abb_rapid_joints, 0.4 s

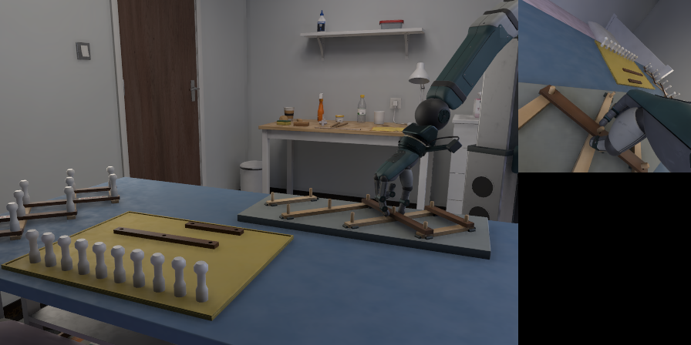R joints 104 37 104 4 5, -70 -583 822, 6 1 -100, -32 -95 -3, 13, tips 16 25 125, 15 63 125, 7 44 66. Torso joints 549. Base. Camera 535 -1390 1127, -79 57 -22, 58 81 -1
MoveAbsJ [104.3,36.8,103.7,4.1,5.4], vmax, fine, tool0;
g_MoveTo 13.4;
Set_thumb [15.8,25.3,124.7];
Set_index [15.4,63.3,125.3];
Set_middle [6.8,44.1,66.1];
Set_torso [549.2];
Set_base [0.0,0.0,0.0];

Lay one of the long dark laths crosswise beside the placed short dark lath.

MoveAbsJ [104.3,36.2,103.7,4.7,5.4], vmax, fine, tool0;
g_MoveTo 18.9;
Set_thumb [14.9,24.3,124.7];
Set_index [14.9,73.1,125.3];
Set_middle [5.9,43.5,72.8];
